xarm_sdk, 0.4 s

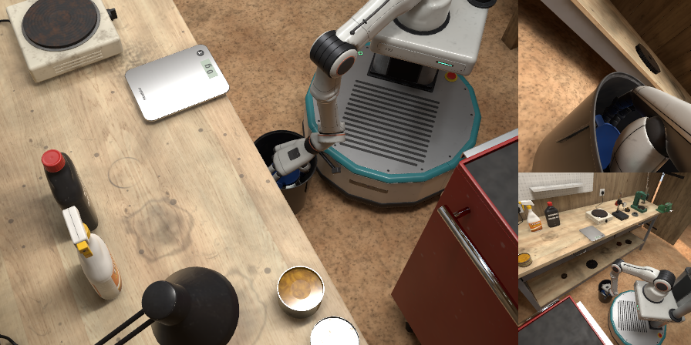R 371 -281 180, -13 -10 -99, 60 -80 1, 97, tips 21 8 177, 34 121 178, 8 131 178, -14 61 79, -31 59 72. Camera 1459 8 2148, -47 -17 -86, -33 94 -1
arm.set_servo_cartesian([371.2, -281.0, 179.7, 179.7, 9.4, 37.1])
arm.set_gripper_position(604)
arm.move_thumb(21.5, 7.7, 176.7)
arm.move_index(33.8, 121.0, 178.5)
arm.move_middle(8.4, 130.7, 177.9)
arm.move_ring(-14.0, 60.9, 79.3)
arm.move_little(-31.1, 59.0, 72.5)

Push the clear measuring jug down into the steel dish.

arm.set_servo_cartesian([370.9, -281.0, 179.2, 179.6, 9.4, 37.1])
arm.set_gripper_position(742)
arm.move_thumb(21.5, -4.0, 176.7)
arm.move_index(33.8, 135.0, 178.5)
arm.move_middle(8.4, 138.5, 177.9)
arm.move_ring(-14.0, 57.8, 88.5)
arm.move_little(-30.2, 56.0, 80.6)
